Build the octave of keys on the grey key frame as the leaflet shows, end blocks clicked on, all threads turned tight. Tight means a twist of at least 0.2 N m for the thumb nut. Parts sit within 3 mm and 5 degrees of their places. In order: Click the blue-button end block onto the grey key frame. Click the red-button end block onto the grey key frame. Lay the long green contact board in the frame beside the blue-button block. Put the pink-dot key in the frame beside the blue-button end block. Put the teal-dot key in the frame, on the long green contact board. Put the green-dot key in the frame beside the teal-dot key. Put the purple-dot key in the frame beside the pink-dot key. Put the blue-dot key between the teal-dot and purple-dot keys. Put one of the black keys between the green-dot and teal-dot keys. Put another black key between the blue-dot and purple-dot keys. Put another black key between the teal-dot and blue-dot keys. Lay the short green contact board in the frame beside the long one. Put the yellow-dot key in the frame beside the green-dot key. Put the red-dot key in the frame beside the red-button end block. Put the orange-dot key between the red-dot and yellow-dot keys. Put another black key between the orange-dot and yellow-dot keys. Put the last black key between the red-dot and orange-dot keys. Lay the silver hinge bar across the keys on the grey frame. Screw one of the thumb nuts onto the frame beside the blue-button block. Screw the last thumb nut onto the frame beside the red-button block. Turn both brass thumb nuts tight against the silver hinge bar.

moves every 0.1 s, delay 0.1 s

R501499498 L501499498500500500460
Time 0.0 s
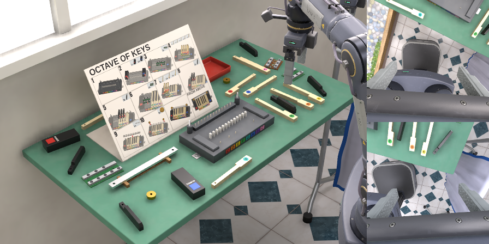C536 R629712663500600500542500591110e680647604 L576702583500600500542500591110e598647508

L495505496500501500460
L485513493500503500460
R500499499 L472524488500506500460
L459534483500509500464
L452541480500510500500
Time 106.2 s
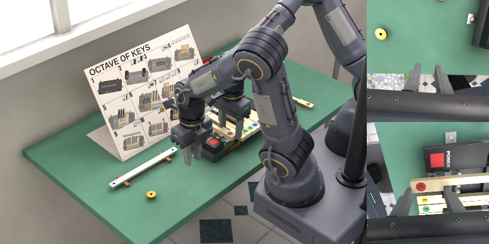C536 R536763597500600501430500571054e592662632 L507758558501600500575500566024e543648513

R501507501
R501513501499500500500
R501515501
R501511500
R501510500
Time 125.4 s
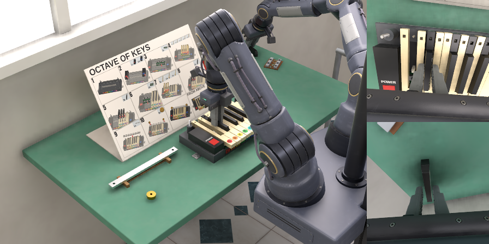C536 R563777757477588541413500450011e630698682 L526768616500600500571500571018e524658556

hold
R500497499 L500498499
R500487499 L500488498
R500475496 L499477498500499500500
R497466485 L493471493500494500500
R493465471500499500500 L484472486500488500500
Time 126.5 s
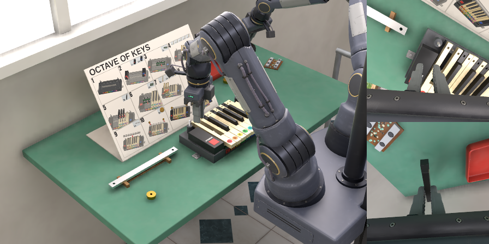C536 R556758728475588540415501447009e634674669 L506757601501600500525500597021e526653539

R482491429499496500500 L445508458500458501500
R482491431499497499500 L448509460500460500500
R483492431499497499500 L450509462500462501500e487507494
R482492430500497500500 L455508466500466501500
R482493431500497500500e487489486 L465506473500473501500
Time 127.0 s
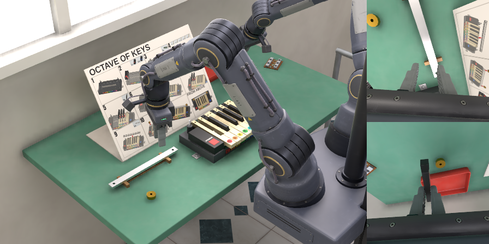C536 R547754692473588538419501442009e630663657 L478761580500600500453500588032e521656535

R481494430499496500500e483493488 L475503481500481501500
R481495431499496500500e479495489 L485502488500488501500
R482495435500497500500 L493501494500494500500
R482496438500497500500
R481497439500496500500
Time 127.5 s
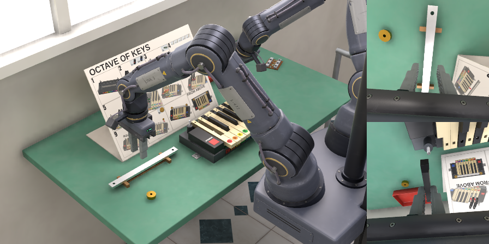C536 R538751659471588537422501437009e621660652 L468763573500600500432500573032e518657535

R479497435499496500500
R477498433500496500500
R476500434500496501500
R477507439500496501500e458511479
R480514449499496501500e461514482
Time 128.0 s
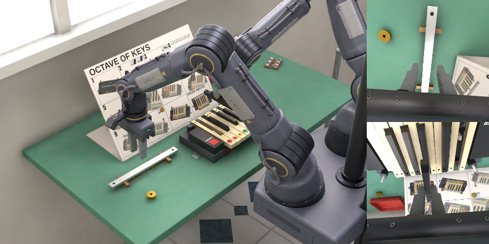C536 R526750626468588535427501432009e603661642 L468763573500600500432500573032e518657535

R488519469
R496518487
R500512497
hold
hold
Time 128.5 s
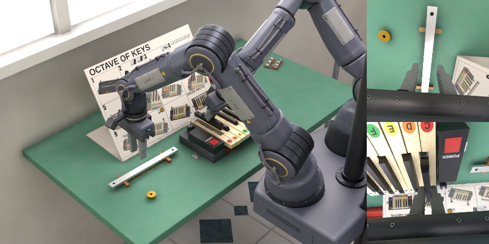C536 R520759611467588533429500430009e589666636 L468763573500600500432500573032e518657535

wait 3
R502499502 L502498501
R503500502 L503498501
hold
hold
R501499500
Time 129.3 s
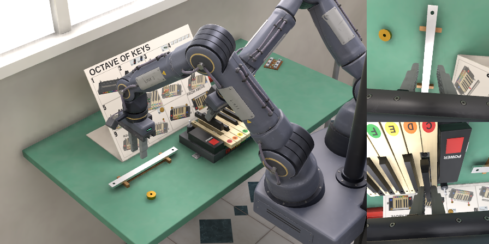C536 R520759612467588533429500430009e590666636 L468763573500600500432500573032e518657535

L501500500
R501504500 L500506499
R501510499 L498516497
R501513499 L497525497
R501512500 L498530497
R501509500 L500527499
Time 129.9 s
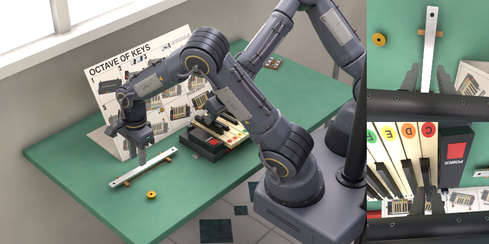C536 R520763611467588533429500430009e588667636 L467771572500600500432500573032e515660537

R502508500 L501521499500500501500
R502506500 L501511499
hold
L501499500
hold
R501500500500500499510 L501499500500500500477
